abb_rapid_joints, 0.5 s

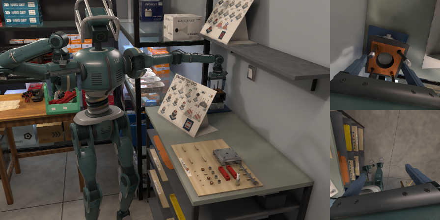R joints 136 63 -102 108 -60 111 -131, 360 -298 418, 0 0 -100, 0 -100 0, 110. L joints 104 100 -108 38 92 -86 -81, 143 810 153, 1 0 -100, -34 -94 0, 96. Torso joints 483. Base. Camera 1566 -636 842, -75 53 -40, 57 82 1
T_ROB_R: MoveAbsJ [136.3,62.6,-102.4,108.1,-60.1,110.6,-131.3], vmax, fine, tool0;
T_ROB_R: g_MoveTo 110.0;
T_ROB_L: MoveAbsJ [104.4,100.0,-108.2,38.1,91.9,-85.6,-81.3], vmax, fine, tool0;
T_ROB_L: g_MoveTo 96.4;
Set_torso [483.1];
Set_base [0.0,0.0,0.0];

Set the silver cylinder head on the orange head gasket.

T_ROB_L: MoveAbsJ [100.1,98.9,-86.4,41.4,73.2,-99.1,-78.6], vmax, fine, tool0;
